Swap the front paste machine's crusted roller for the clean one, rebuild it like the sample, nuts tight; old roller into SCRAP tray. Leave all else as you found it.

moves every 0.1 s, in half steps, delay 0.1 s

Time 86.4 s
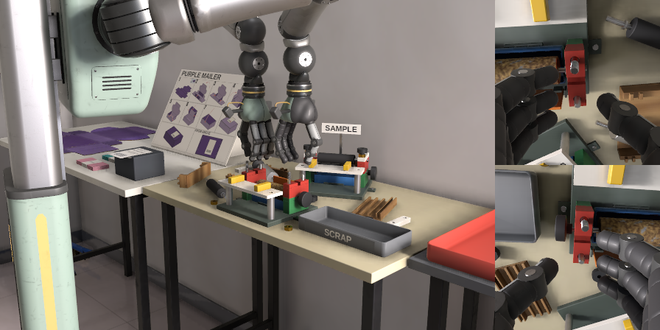C514 R528583596500600499426500567034t500474645i523525647m500525647r477525646e534481530 L501587626498600500440499580034t500527645i523475646m500475646r477475647e467483682

R497556498 L500538497
R497540498 L498530499
R498522499501500498500 L498516499
hold
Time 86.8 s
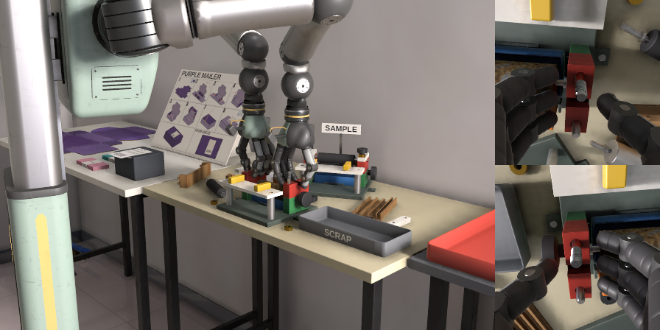C514 R527596596499600499433500574034t500473645i523525647m500525647r477525646e534489532 L501596626499600500433499575034t500527645i523475646m500475646r477475647e469490681

hold
L497498500500498500500
hold
hold
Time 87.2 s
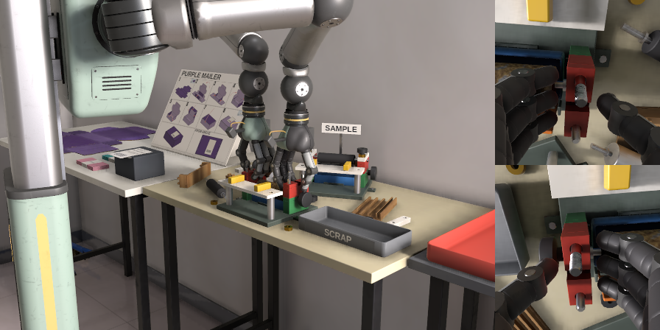C514 R527597596499600500433500574034t500473645i523525647m500525647r477525646e535490532 L501597626499600500433499574034t500527645i523475646m500475646r477475647e469490681

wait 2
Rt500503500i500496500m500497500r500497500 L497500498t500497500i500503500m500503500r500504499
R499498502t500507500i500493500m500493500r500493500 L498500496498502499500t500493500i500506500m500507500r500508499
Rt500510500i500490500m500490500r500490500 Lt500490500i500510500m500510500r500511500
Rt500503500i500498500m500498500r500499500 L498500499500500500500t500497499i500501500m500501500r500501500
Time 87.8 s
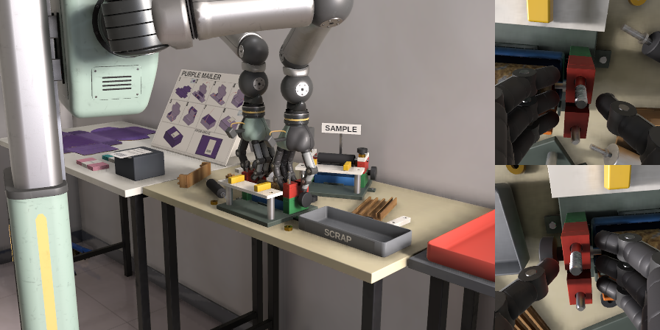C514 R527597597499600500433500574030t500475645i523522647m500523647r477523646e535490532 L501597626499600500433500574030t500525645i523477646m500477646r477478646e469491682

Rt500513496i500493498m500493498r500493498 Lt500487495i500507498m500506498r500506498
Rt500500501i500498500m500498500r500498500 Lt500500501i500501500m500502500r500502500
Rt500499500i500496500m500499500r500496500 Lt500502501i500504500m500504500r500501500
Rt500508497i500496499m500496499r500497499 Lt500494498i500502499m500503499r500503499
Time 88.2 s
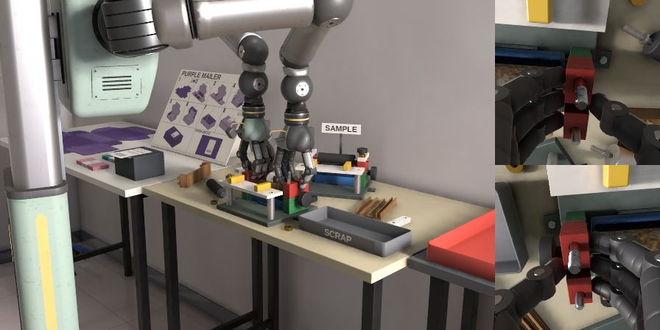C514 R527597597499600500433500574018t500482644i523517646m500517646r477518646e535490532 L501597626499600500433500574018t500518644i523482646m500483646r477483646e469491682

Rt500522490i500490496m500490496r500491496 Lt500480491i500508497m500508497r500509497
Rt500531483i500485493m500484493r500486494 Lt500470483i500513494m500513494r500515494
Rt500529484 Lt500471484i500514495m500514494r500515494
R498496499i500484493m500484493r500485494 L498494499t500471484i500516494m500516493r500517493e501492498
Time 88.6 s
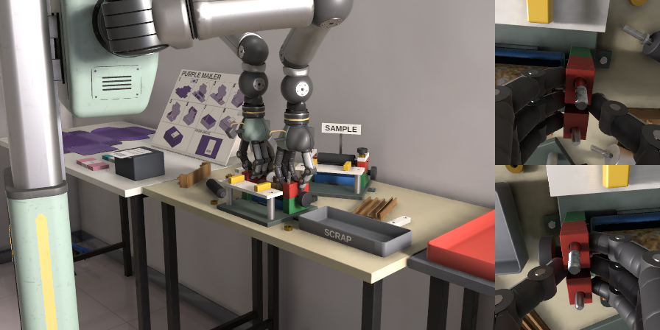C514 R527597597499600500433500574016t500483644i523516646m500516646r477517646e535490532 L501597626499600500433500574015t500517643i523484646m500484646r477484646e469491682

R498484499t500529484i500483493m500483493r500484494 L498480499t500472485m500516494e500482497
R498472499 L498466499
R497464498 L498458499
R497462498 L498454499
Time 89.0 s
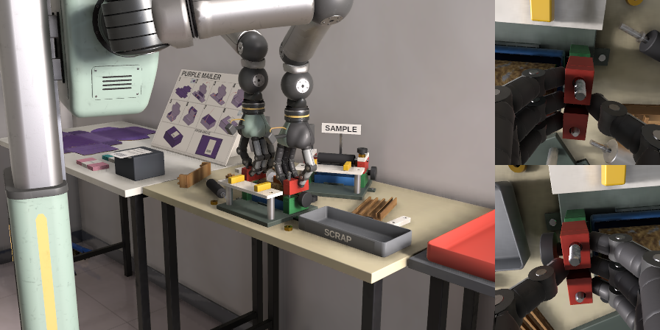C514 R527594597499600500433500574015t500484643i523516646m500516646r477516646e534488532 L501594626499600499433500574015t500516643i523484646m500484646r477484646e469488682

R499462502 L498454499
R497462500 L498454499
R498462499 L497452500
R498462499 L494452508e486454499
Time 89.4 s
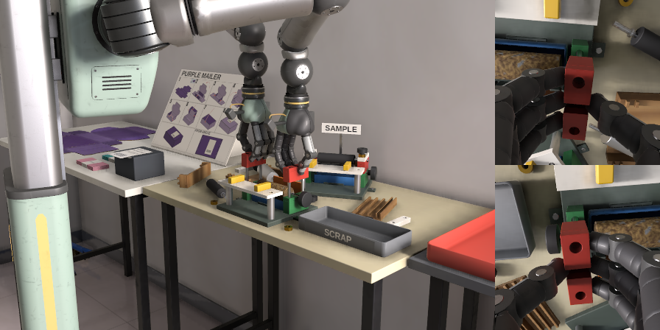C514 R527586597499600500433500574015t500484643i523516646m500516646r477517646e534483530 L501584626499600499433500574015t500516643i523484646m500484646r477484646e467482683

R498460499 L488450533e466438512
R503456502500498500500 L480452560
R517454510500494500500 L473464584
R537454520500490500500e485456517 L469478599
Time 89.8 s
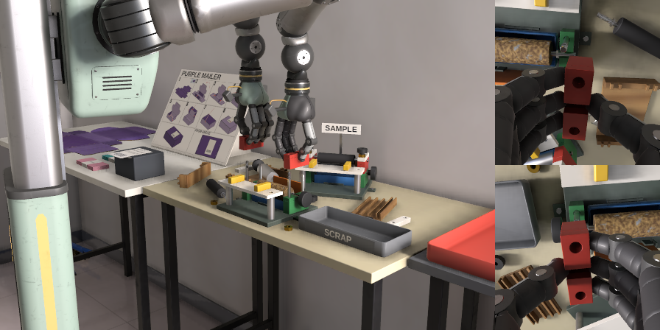C514 R527578597499600500433500574015t500484643i523516646m500516646r477517646e533479529 L499574633499600499433500574015t500516643i523484646m500484646r477484646e459472687

R557466530500488500500e482454531 L467488605
R569482534500486500500e486480542 L467496602
R572506531500484500500e494508545 L471504600
R567528527501482498500e500530544 L472516599503500500500
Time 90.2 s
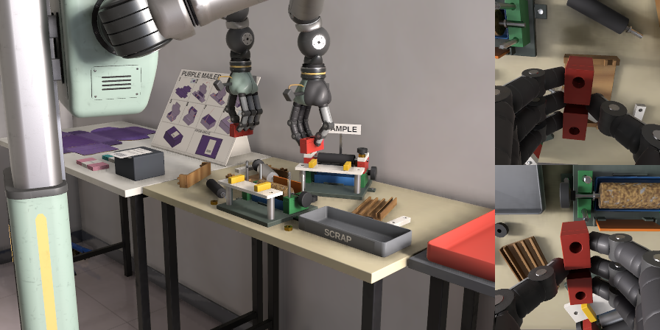C514 R539571603499600500426499568015t500484643i523516646m500516646r477517646e530471534 L492571655499600499433501575015t500516643i523484646m500484646r477484646e441472700

R551554522501482498500 L472532591
R536572515500482500500 L473550584
R523580509501482498500 L479568569
R516584505501482498500 L484586553
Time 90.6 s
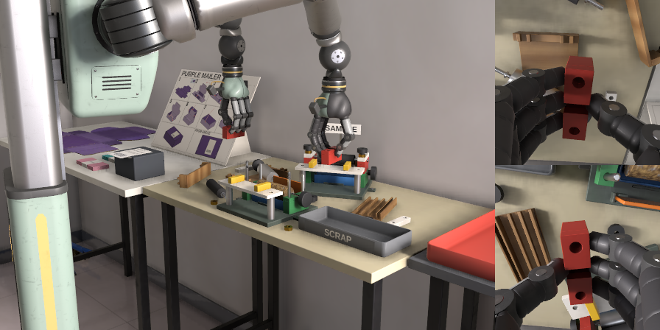C514 R551581609498600500418499557015t500484643i523516646m500516646r477517646e530479543 L486578676500600499433500575015t500516643i523484646m500484646r477484646e427478707

R510582500501486498500 L489592532
R506578499501488498500 L493594520e507564508
R501564498501490498500 L496580509e505564506
R498544499500494500500 L496558502
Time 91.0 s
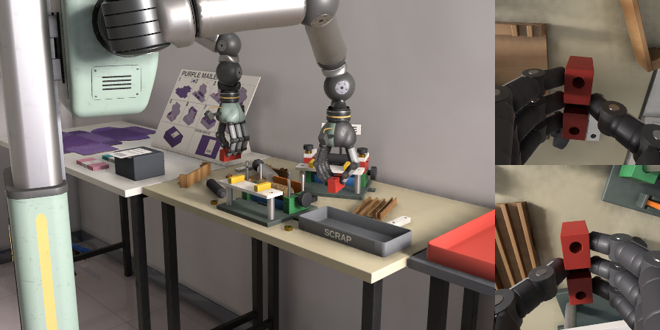C514 R554600610499600500412499547015t500484643i523516646m500516646r477517646e530491548 L484599685499600500433500575015t500516643i523484646m500484646r477484646e425490710

R497522498 L498530499
R498506496501498498500
hold
hold
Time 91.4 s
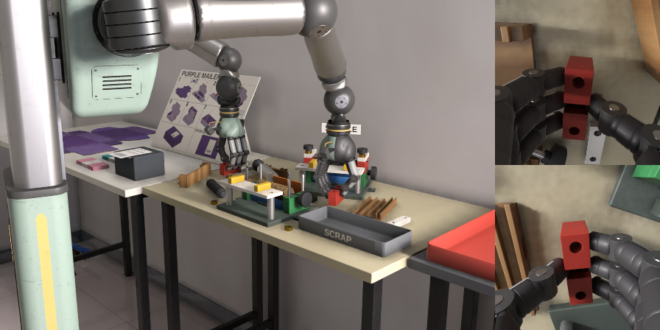C514 R554607610499600500410499544015t500484643i523516646m500516646r477517646e530495550 L483607686499600500433500575015t500516643i523484646m500484646r477484646e426496710

R501502496502502504500 L498502496495500496500
R502508494504504508500 L498510496492500494500
R502514494502504507500 L497514498494500495500
R498514496 L498514499497500498500
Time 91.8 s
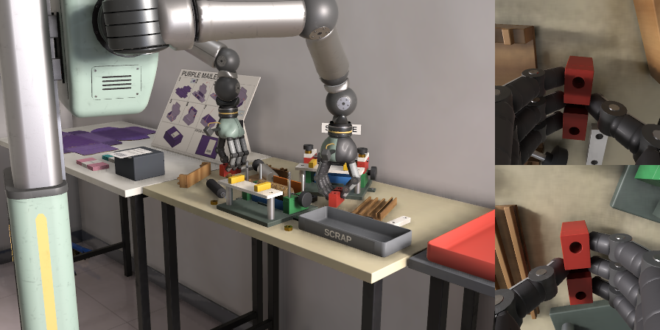C514 R554608610497600501411496545015t500484643i523516646m500516646r477517646e531496549 L483608686501600497433503574015t500516643i523484646m500484646r477484646e424497711

R498510496 L498508499
L500502497
hold
hold
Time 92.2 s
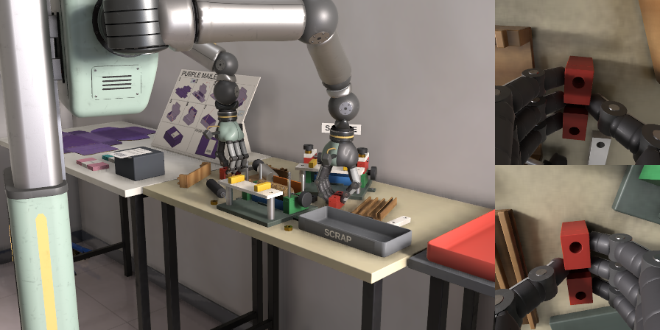C514 R554610609495600501411495546015t500484643i523516646m500516646r477517646e530498549 L483610686502600495433505574015t500516643i523484646m500484646r477484646e423498711

Rt500522490i500487495m500487496r500487496 Lt500479490i500512496m500513495r500512496
Rt500508498i500495499m500496499r500496499 Lt500493498i500504499m500504499r500504499
Rt500499500i500501500m500501500r500501500 Lt500501500i500499500m500499500r500499500
hold
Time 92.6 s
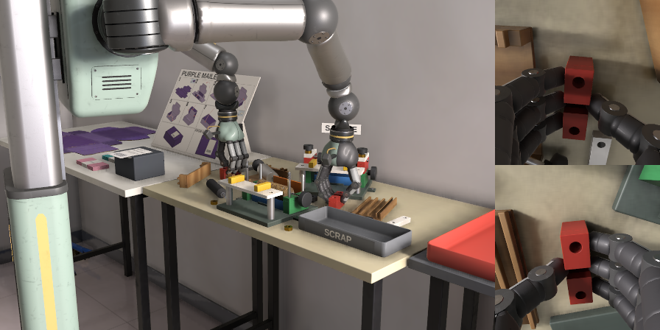C514 R554610609495600501411495546017t500483644i523517647m500517646r477517646e530498549 L483610686503600495433505574016t500517643i523483646m500483646r477483646e424498711

Rt500500499 Li500499500m500499500r500499500
R498496499t500500499i500501500m500501500r500501500 L498496499t500500499
R498486499t500498500i500503500m500503500r500503500 L498486499t500502500i500497500m500497500r500497500
R498474499t500493500i500508500m500507500r500507500 L500474497t500507500i500494500m500493500r500493500
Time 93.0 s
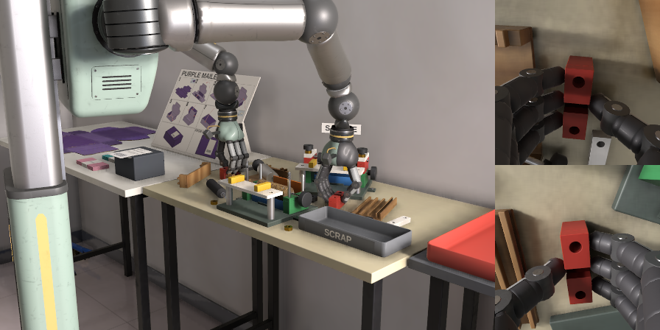C514 R554610609495600501411495546020t500481644i523518647m500519646r477519646e530498549 L483610686502600495433505574020t500519643i523481646m500481646r477482646e423498711

R498464496t500492501i500506500r500506500 L498464496t500509501i500494500m500494500
R498464496t500494501 L498462496t500506501
R498476496 L500474497
R500492497
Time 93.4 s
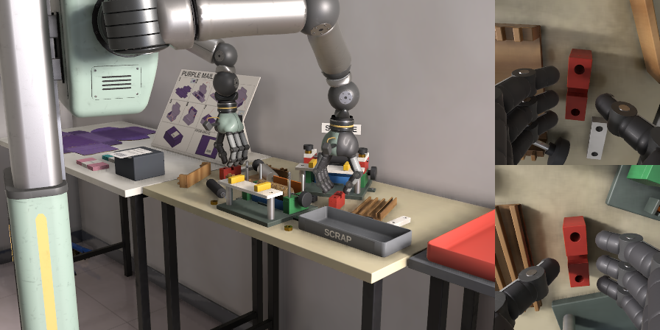C514 R554603609495600502411495546033t500475645i523524647m500525646r477525646e531494548 L483603685503600495433505574032t500526644i523476646m500476646r477475646e421495711

Rt500499500
L498498499
R498496496502498501500t500498500i500502500m500501500r500501500 L500496497t500503500i500497500m500497500r500498500
R495478496502492501500t500495500i500505500m500505500r500505500 L504492495500494500500t500506500i500494500m500494500r500494500
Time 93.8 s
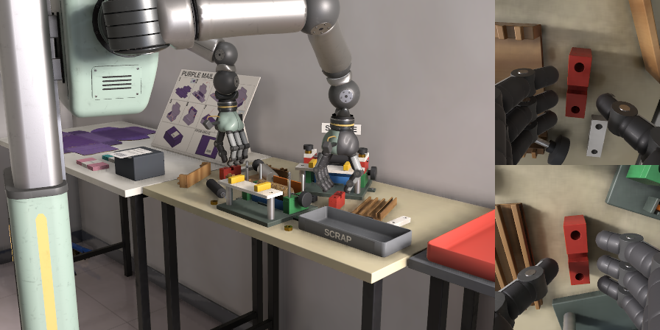C514 R554603609495600501411495545034t500474645i523525647m500525646r477525646e531493548 L483603686502600495433505574033t500526644i523475646m500475646r477475646e421495711

R492458497501484498500t500494500i500506500m500506500r500506500e496466502 L512488491500486500500t500507500m500494500
R481436499501468498500i500505500 L520488487500478497500
R466424499502454497500 L529488484501470496500i500498500
R441430499501446496500t500498500 L533492482502462497500e534500491
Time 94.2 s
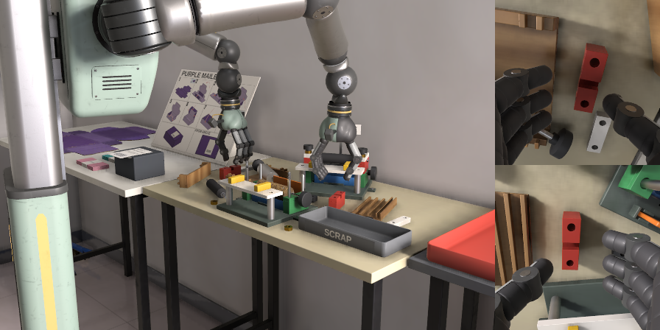C514 R552592609496600502404495528045t500468645i523530647m500531647r477530646e531486546 L487601684504600495424506565045t500532644i523470646m500469646r477469646e423495711

R420448498501438496500 L534494481502456497500e538498489
R407470498501434496500 L537496480501454496500
R404490499501434496500 L536496482500454493500
R402510502501434496500 L534496481499452492500
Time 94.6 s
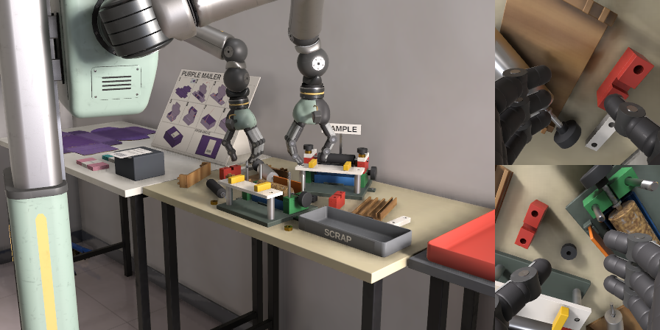C514 R534583609499600502402499481046t500467645i523531647m500531647r477531646e529473543 L495600680508600499408508537046t500533644i523469646m500469646r477469646e429495709

R408526499501438496500e487492530 L534498481498452493500
R426546500500446497500 L537496480498454493500
R451560499500458497500 L536498482499456494500
R475560497500472500500 L534498481498458493500
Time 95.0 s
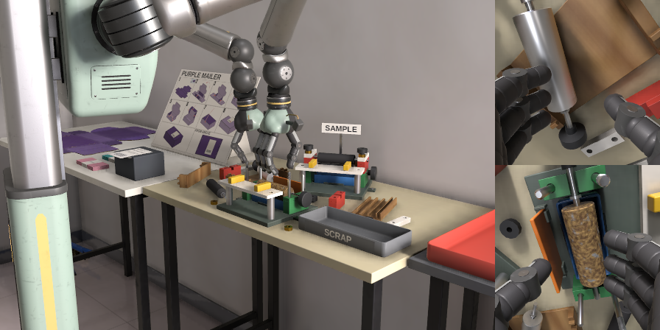C514 R516591610501600501419502441046t500467645i523531647m500531647r477531646e526471549 L503600677513599501401513502046t500533644i523469646m500469646r477469646e435497707

R492550497500486500500 L534498481498464493500
R497542498 L527496483499472494500e528498486
R498534499 L521496485500482497500e527498487
R500520497 L510496493500490497500
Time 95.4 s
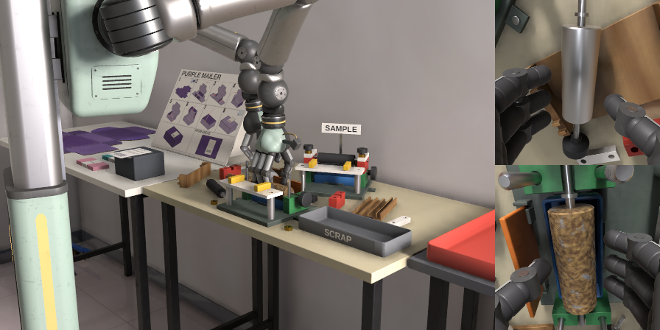C514 R514602610501600501425502433046t500467645i523531647m500531647r477531646e526479554 L510600674516599504404516478046t500533644i523469646m500469646r477469646e441498705

L502498497
hold
hold
L500516497
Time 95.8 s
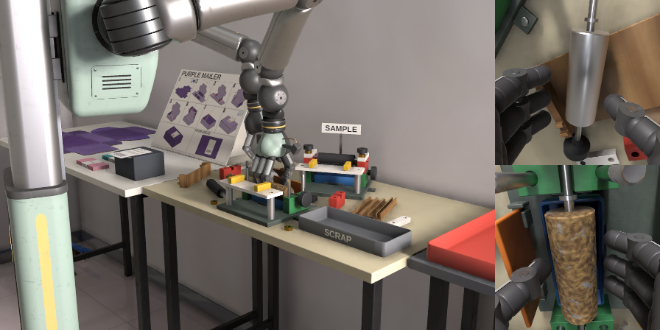C514 R514603610501600501425502434046t500467645i523531647m500531647r477531646e526481554 L511600673517599504405517475046t500533644i523469646m500469646r477469646e442498704

L500534497
L497542498
L498538499
L498524499
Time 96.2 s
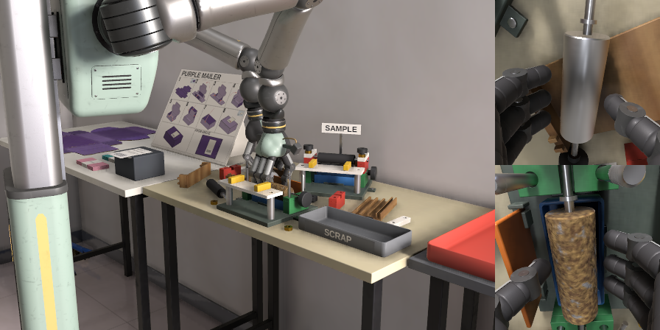C514 R515603610501600501425502434046t500467645i523531647m500531647r477531646e526481554 L511607673516599504405517475046t500533644i523469646m500469646r477469646e443501704

hold
L498498496
hold
hold
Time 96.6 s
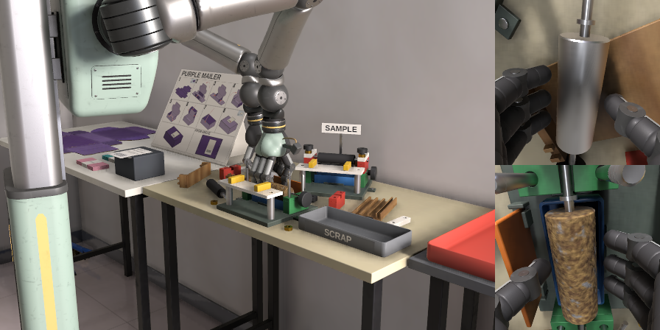C514 R514603610501600501425502434046t500467645i523531647m500531647r477531646e526481554 L511609673517599504405517475046t500533644i523469646m500469646r477469646e443503703

hold
R498498499500498500500t500503500i500496500m500497500r500497500 Lt500497500i500503500m500503500r500503500
R500498500t500505500i500495500m500495500r500495500 L500498497502502501500t500494500i500504500m500505500r500505500
Ri500495500 Lt500491500i500504500
R500498497t500505500i500495500m500495500r500495500 L498498499500500500500t500496500i500504500m500505500r500505500
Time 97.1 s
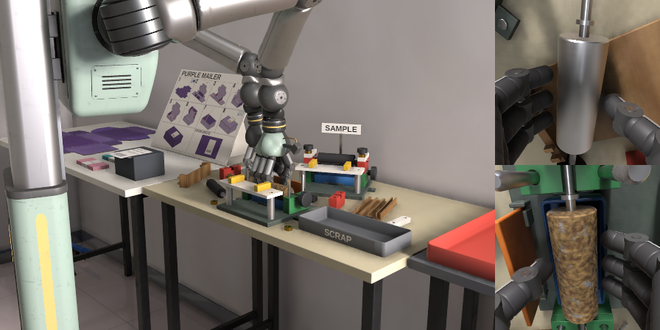C514 R515603610501600501426502433041t500470645i523528647m500528647r477528646e526481554 L511609673516599504404517476041t500530644i523472646m500472646r477472646e443503703

Rt500505500i500495500m500495500r500495500 Lt500496500i500504500m500505500r500505500
Rt500501500m500495500r500495500 Lt500502500i500504500m500505500r500505500
Rt500512497i500494499m500495499r500495499 Li500504500m500499500r500499500
Rt500524491i500488496m500489497r500490497 Lt500488497i500504499m500505499r500505499
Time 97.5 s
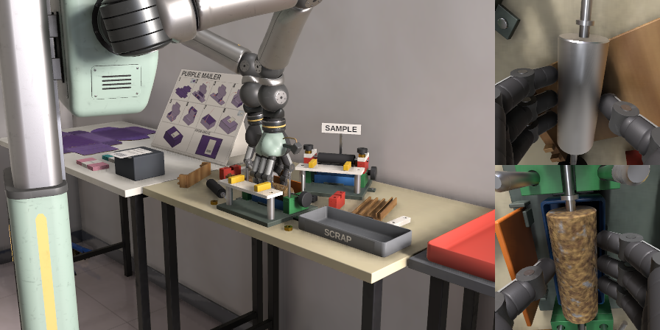C514 R515603610501600501426502433035t500472645i523524647m500524647r477524647e526481554 L511609673516599504404517476035t500528645i523475646m500476647r477476647e443503703

Rt500531486i500485494m500486495r500487495 L500498497t500474491i500509497m500511497r500510497
Rt500527488i500486495m500487495 Lt500466484i500514495m500517494r500517494
Rt500526490i500485496m500486496r500486496 Lt500469486i500515495
R498494499t500525490i500485496 L498494496t500471487i500516495m500518494r500518494
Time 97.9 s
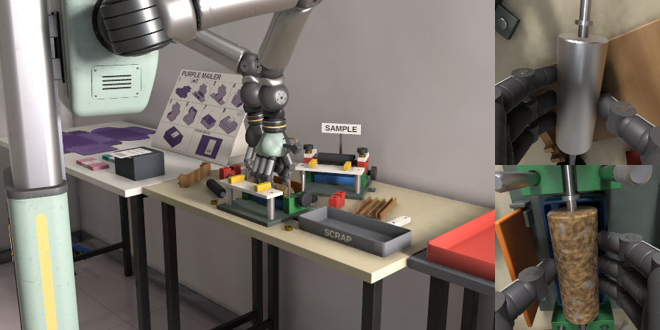C514 R515603610501600501426502433032t500475644i523524646m500524646r477524646e526481554 L511609673516599504404517476031t500525644i523476646m500476646r477476646e443503703

R498482499t500526490 L498480496t500473489m500517495r500517495
R498466496 L498464499502504501500i500515496
R498456496 L500444497503520502500t500474489m500516495r500516495e502466501
R498454496t500525491 L498426493506536502500e501452498
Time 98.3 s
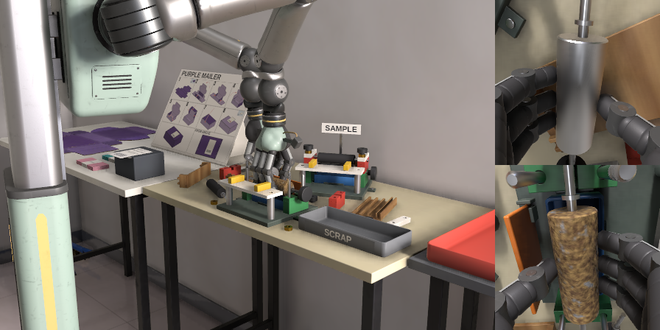C514 R515599610502600501426502433032t500475644i523524647m500524646r477524646e526478553 L511605673516599504404516479031t500525644i523476646m500476646r477476646e443502704

R500446497t500524491e493464490 L500410487509552504500e502444497
R501438496e492456487 L498402479510564507500t500475490i500514496e508442489
R508424486i500486496m500487496r500487496e493448472 L502404464510574507500m500515495r500515495e517440483
R516416472499500502500t500524491e493448455 L501420448511578508500
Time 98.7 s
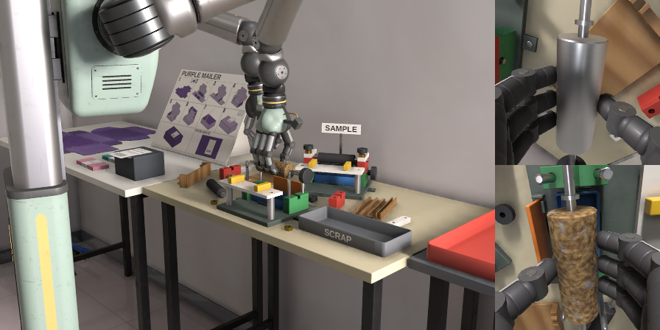C514 R515586610501600501426502433032t500474644i523524647m500524646r477524646e525470550 L511585670514599503403513522031t500525644i523476646m500476646r477476646e442490703

R534424453e498452439 L504442431511580508500e542450464
R549442434499500502500e504464428 L503466415511582508500e553446452
R558468421499500502500e509480424 L505484409508582509500e559458447
R563490418499500502500e512498427 L505494409507580508500e556478447
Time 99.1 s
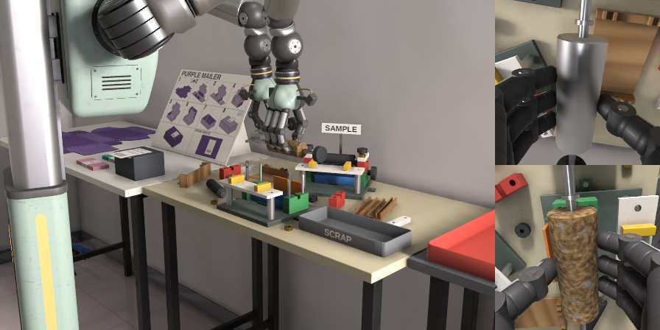C514 R524572599501600501426501433032t500474644i523524647m500524646r477524646e525459536 L512575655510599504434504575031t500525644i523476646m500476646r477476646e450477696

R565498416t500523491i500487496m500488496r500488496e518518419 L504498411507580508500e556486444
R565498416499500502500e521534414 L502498410507582508500e557486440
R562498416e517536420 L503498408505582506500e554486438
R563500415497500500500e513540422 L504500404504582505500e553488432
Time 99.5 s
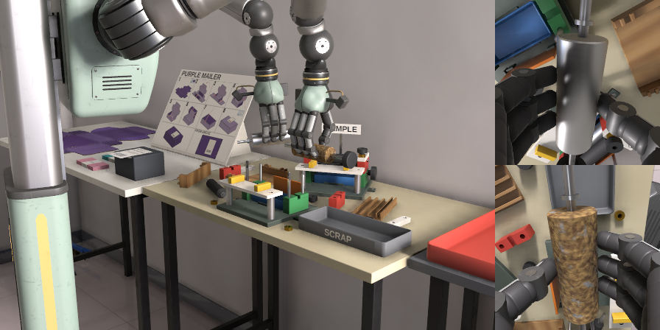C514 R538572581499600500426499433032t500474644i523524647m500524646r477524646e528462518 L513575635506600503490498599031t500525644i523476646m500476646r477476646e462473684

R561512418497498500500e509542437 L503512408502580507500e551498428
R556530424e510552446 L503530412502580507500e551514428
R542558444497500500500 L502556434502570504500e546538444
R530580460 L500576456500564503500
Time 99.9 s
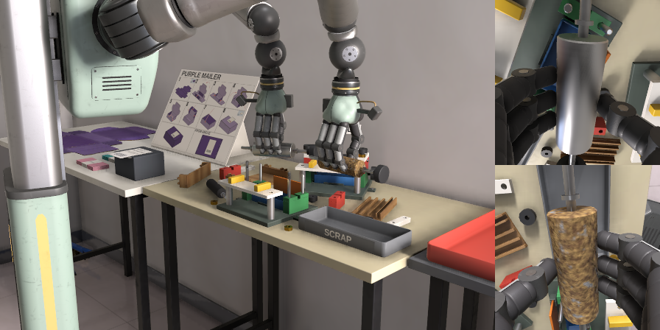C514 R551577563498600499426498432032t500474644i523524647m500524646r477524646e530471502 L515580615503600502548496588031t500525644i523476646m500476646r477476646e474472669

R515578483 L498572479499550504500t500476491
R504564495e513558502 L498558493500534503500
R498548499e510552503 L497544498500516500500
R496536499 L496534499
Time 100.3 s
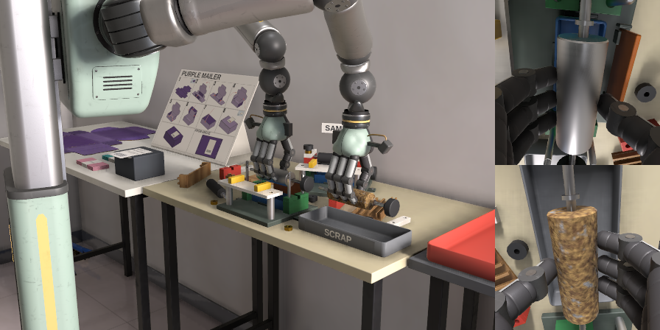C514 R555594560497600498426497432032t500474644i523524647m500524646r477524646e533482501 L515595611501600502574498567031t500525644i523476646m500476646r477476646e480481661

R499516502 L497516500
hold
R496496502
hold
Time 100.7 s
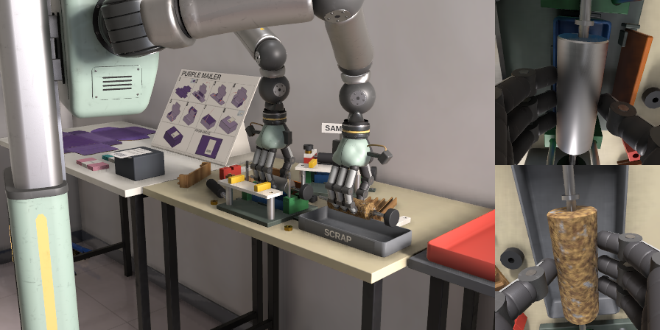C514 R555597559498600498426497433032t500474644i523524647m500524646r477524646e534487501 L515599611501600502574498567031t500525644i523476646m500476646r477476646e481485661

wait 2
R498496503 L498498503
hold
R498496503
R496496502 L496498502
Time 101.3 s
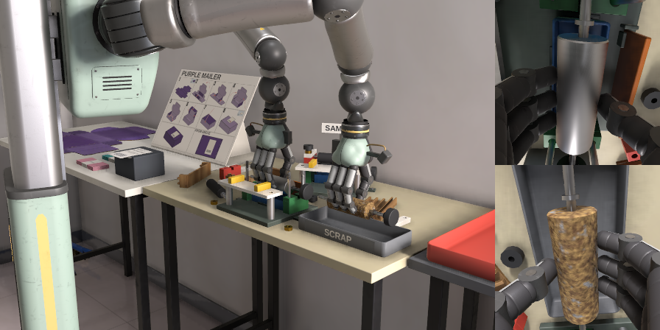C514 R555597560498600499426498433032t500474644i523524647m500524646r477524646e534487501 L515599611501600502574498567031t500525644i523476646m500476646r477476646e481485661

hold
hold
R496510502 L496504502
R496526502498498499500 L495510504498502499500
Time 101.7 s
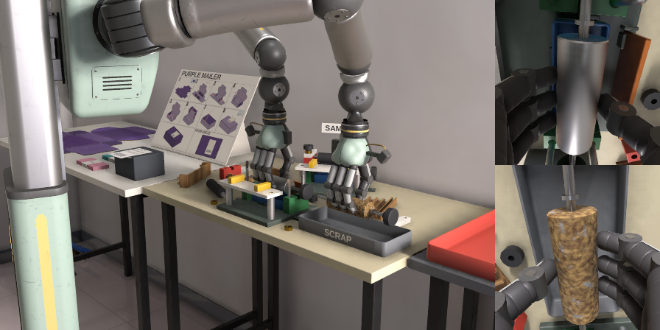C514 R555597560498600499426497433032t500474644i523524647m500524646r477524646e534487501 L515599611501600502574498567031t500525644i523476646m500476646r477476646e481485661

R496540502 L496516502
R497546500 L497516500
R497538500 L497514500
R497524500 L497510500
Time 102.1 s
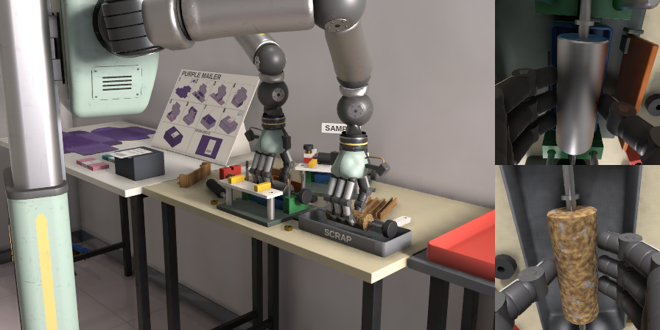C514 R554606560498600498427497432032t500474644i523524647m500524646r477524646e535492504 L515602612501600501575498566031t500525644i523476646m500476646r477476646e481487661

R497508500
R497500500500500500500
hold
hold
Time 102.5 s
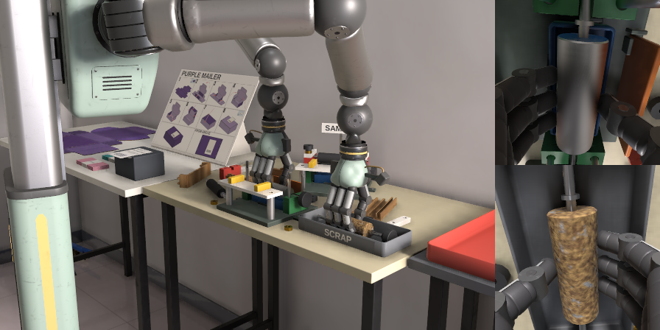C514 R554609560498600498427497432032t500474644i523524647m500524646r477524646e535494505 L514604612501600501575498566031t500525644i523476646m500476646r477476646e481488661

R497498500t500512496i500493498m500493498r500494498 L497500500t500488496i500507498m500507498r500507498
Rt500499500i500499500m500499500r500499500 L496500499t500501500i500501500m500501500r500501500
Ri500501500m500501500r500501500 Li500499500m500499500r500499500
hold
Rt500501500i500501500m500501500r500501500 Lt500499500i500498500m500498500r500499500
R497496500t500499500i500501500m500501500r500501500 L497498500t500500499r500498500
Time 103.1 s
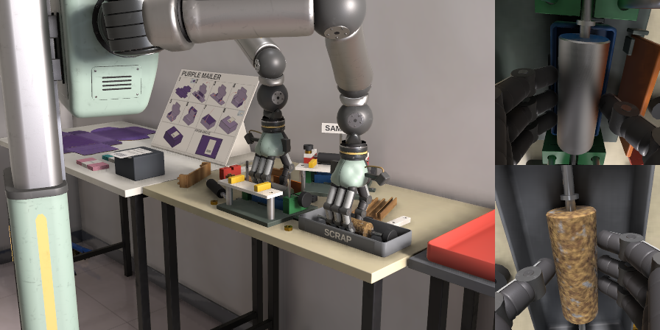C514 R554609560498600498427497432036t500472645i523525647m500525647r477525646e535494505 L514604611501600502575498566035t500528644i523475646m500475646r477475646e481488661

R497484500t500496500i500506500m500506500r500505500 L497486500t500504500i500494500m500494500r500494500
R497470500t500494500i500507500r500506500 L497470500t500506500i500495500m500495500r500494500
R498458503t500496500i500505500r500505500 L497458500
R498458503 L497456500t500503501r500498500
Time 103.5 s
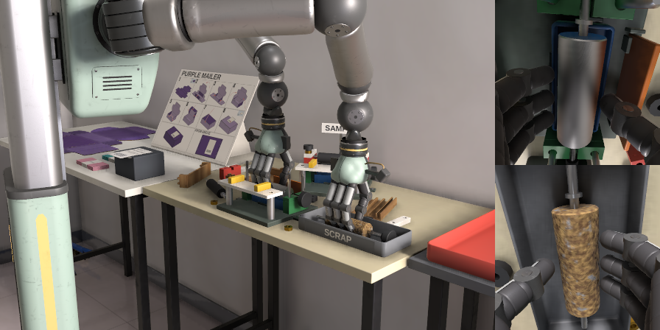C514 R554606560498600498427497432042t500469645i523529647m500529647r477529646e535492504 L514601611501600501575498566042t500530644i523470647m500471647r477470647e481486662

R497474500 L497472500
R497490500 L499490502
hold
hold
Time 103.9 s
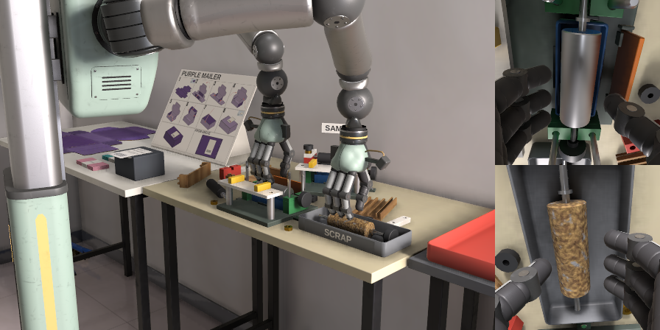C514 R554601560498600498427497432046t500467645i523531647m500531647r477531646e534489502 L514595611502600501575498566046t500533645i523469647m500469647r477469647e480483663

hold
R498492506500504500500t500503500i500496500m500497500r500497500 L494478505500494500500t500497500i500503500m500503500r500503500
R498486513500508500500t500505500i500494500m500495500r500495500 L490456513500486500500t500495500i500505500m500505500r500505500e487472515
R498486526500514500500 L484442535500476500500t500495500e473462533
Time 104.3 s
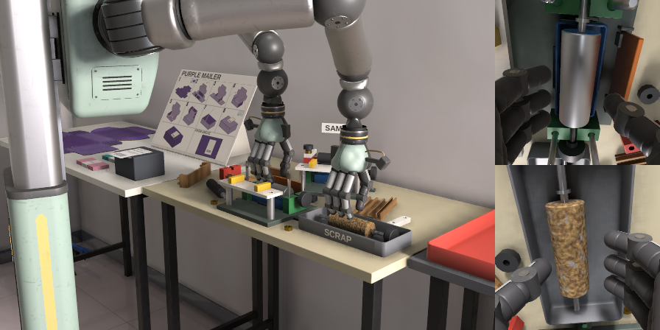C514 R554600561498600498426497433046t500468645i523531647m500531647r477531646e534489503 L514593612501600501574498568046t500533645i523469647m500469647r477469647e479482663

R497488538500520500500t500501500i500499500m500499500r500500501 L474440558500468500500t500499500i500501500m500501500r500501500e460464555
R496490546498526499500t500507498i500496499m500496499r500496499 L467450578498460499500t500492498i500504499m500504499r500504499e448474571
R496492552500532497500t500501500i500499500m500499500r500499500 L463464590498456499500t500498500i500501500m500501500r500501500e440482575
R497494558501538498500t500504499i500497499m500498499r500497499 L460476595497452500500t500495499i500502500m500502500r500502500
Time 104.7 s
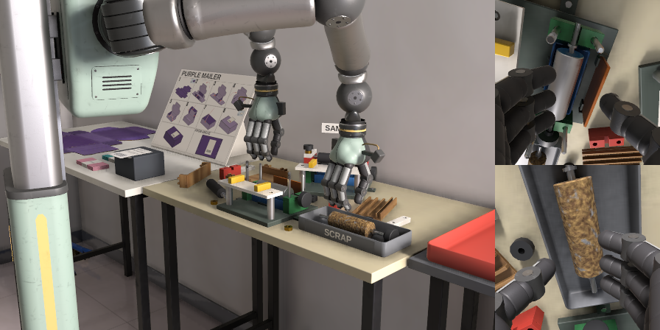C514 R554598568498600498417497444038t500472645i523526647m500527646r477528647e535489509 L509582623501600501556498583037t500529645i523473646m500473646r477473646e471474674

R498496556501542498500t500509498i500494499m500495499r500495499 L460484595499450502500t500490497i500505499m500506499r500506499
R497498558501544498500t500500501i500499500m500500501r500500501e502510558 L459490596499446502500t500501500i500501500m500500501r500501500
R497498558501546498500t500498501i500502501r500500501 L459496596500444500500t500503501i500499500m500499500
R497496558500546500500m500502501 L459502596500446500500i500498501
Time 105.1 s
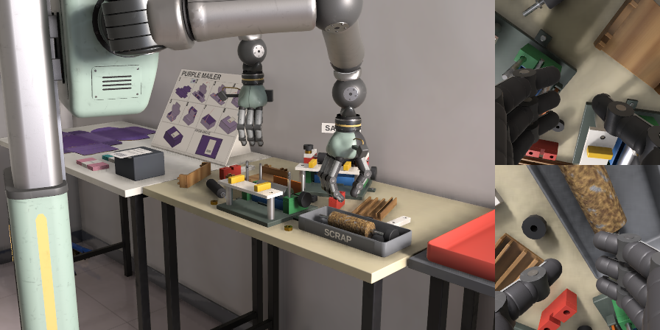C514 R554598581498600499404498473028t500478643i523522646m500523646r477523646e536491519 L501578644501600500520500598026t500521643i523477646m500477646r477477646e455473692

R498500556500546500500i500502500 L460506595499446502500
R499500559500546497500 L460512595499446502500e430520540
R498502556500544497500 L461522590502448501500e435520534
R498502553501542498500 L463534587502450501500e444528528
